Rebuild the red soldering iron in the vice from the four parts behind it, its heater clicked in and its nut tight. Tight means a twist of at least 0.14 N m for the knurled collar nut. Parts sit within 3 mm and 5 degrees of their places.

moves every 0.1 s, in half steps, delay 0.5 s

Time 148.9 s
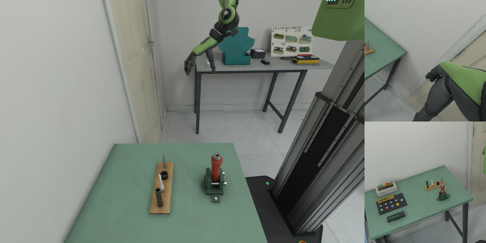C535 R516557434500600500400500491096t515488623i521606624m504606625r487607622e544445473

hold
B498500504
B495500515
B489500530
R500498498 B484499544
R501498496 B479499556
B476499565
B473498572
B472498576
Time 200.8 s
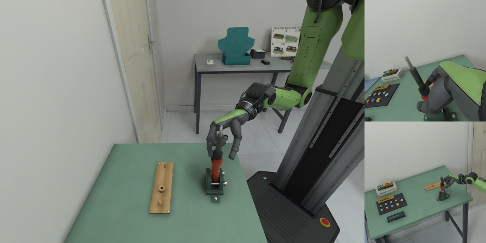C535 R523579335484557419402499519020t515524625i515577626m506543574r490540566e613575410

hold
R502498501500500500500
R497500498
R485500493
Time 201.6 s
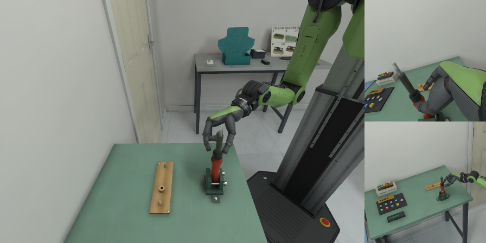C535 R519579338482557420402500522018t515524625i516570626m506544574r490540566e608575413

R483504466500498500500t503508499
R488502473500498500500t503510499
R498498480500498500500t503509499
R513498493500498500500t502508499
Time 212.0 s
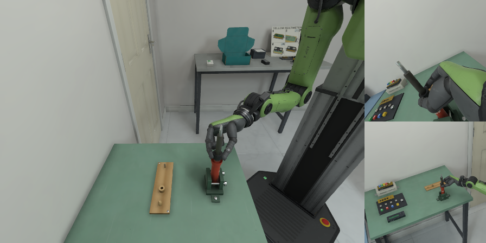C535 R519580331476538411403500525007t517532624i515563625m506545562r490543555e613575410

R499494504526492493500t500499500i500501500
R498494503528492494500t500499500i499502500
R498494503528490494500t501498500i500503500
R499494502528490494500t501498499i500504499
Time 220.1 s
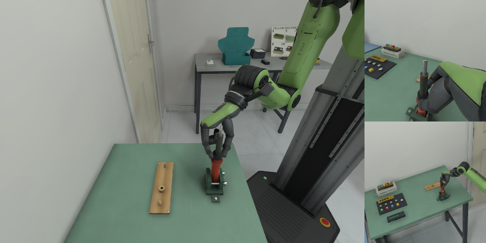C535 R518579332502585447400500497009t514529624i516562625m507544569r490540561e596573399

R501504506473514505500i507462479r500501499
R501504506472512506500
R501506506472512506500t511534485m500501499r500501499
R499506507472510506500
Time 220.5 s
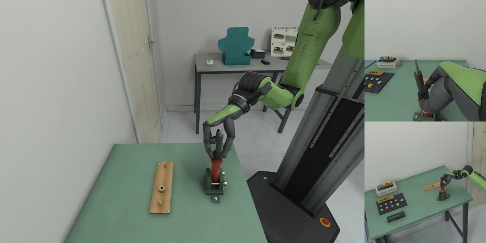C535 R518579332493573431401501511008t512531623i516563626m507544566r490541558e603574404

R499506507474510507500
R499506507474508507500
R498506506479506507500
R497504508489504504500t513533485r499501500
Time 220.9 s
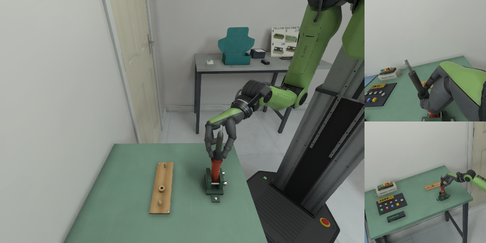C535 R519579332484557420402500519007t510532623i516564626m507544564r490542556e609575408

hold
hold
hold
Rt502517494i503480493
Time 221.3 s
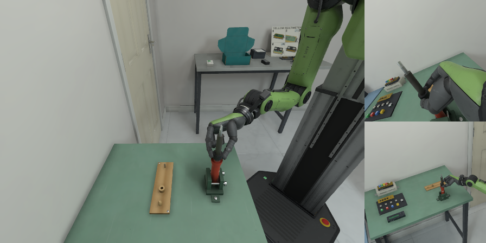C535 R519579332477541411403500525007t511533623i515565626m507545563r490542556e614575410

Rt496501500i500502501
Rt496499500i500503501
Rt497499499i500504500
Rt498498499i500504500
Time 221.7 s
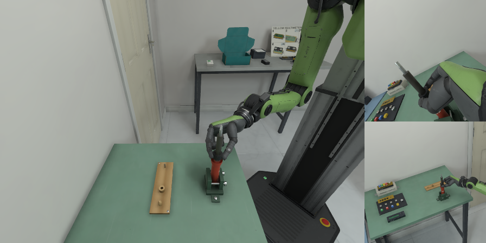C535 R519580331476538410403500526007t517532623i515563625m507545563r489543556e613575411

Rt500496499i500505499m500499503r500499502
Rt501496500i500503499m500500506r501498506
Rt502497501i500501500m500499507r501497507
R502498504t501497501i500502500m499500506r500498506
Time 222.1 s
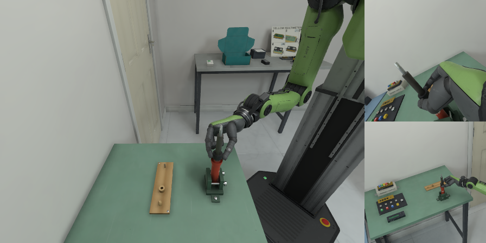C535 R519580332476537410403500526012t514528624i515567626m507545563r489543556e613575411

R505492517i500501500m499500505r500500504
R509486530t501493501i500506500m500500502r500500503
R513478546501502498500m500500502
R515468555508500496500t500492500i499507500
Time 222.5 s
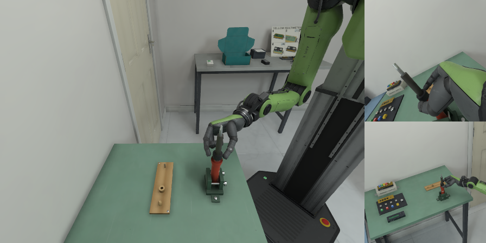C535 R519580333476538411403500526018t514524623i515571625m507544567r490541560e613575412

R517460559519500495500i500505500
R515454552526500493500t500495500i500505500
R511456541530500491500t500497500
R510458533532500492500t500497500i500503500
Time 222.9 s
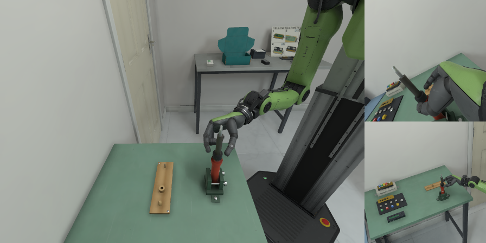C535 R520578337475538411404500526025t515519625i515575626m506544573r490540565e614575418

R509460530532500492500
R507464526526500493500t500498500
R505474519519500495500
R504484511511500496500
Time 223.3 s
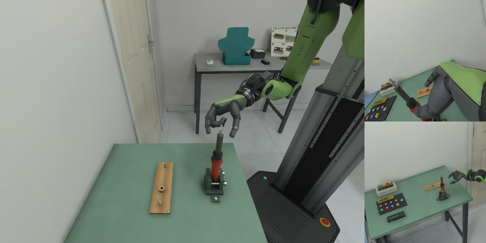C535 R523570349477551417404500527035t515512625i515582626m506544574r490540566e609573428

hold
hold
hold
hold
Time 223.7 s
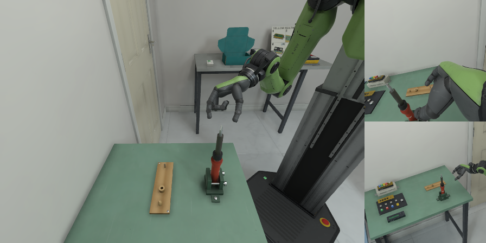C535 R525563355480567428404500527038t515510625i515584626m506544574r490540566e602573428

hold
R500500500
hold
hold
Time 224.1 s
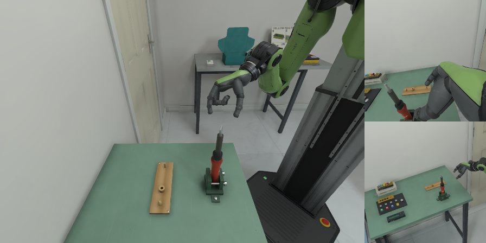C535 R525561357481571432404500527039t515510625i515584626m506544574r490540566e599573427

hold
hold
hold
hold
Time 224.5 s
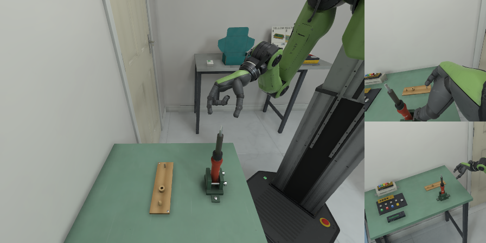C535 R525561357481571432404500527039t515509625i515584626m506544574r490540566e599573427

hold
hold
hold
hold
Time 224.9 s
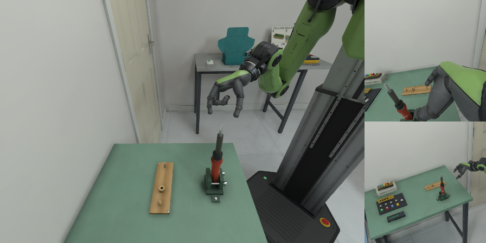C535 R525561357481570432404500527039t515509625i515584626m506544574r490540566e599573427

done
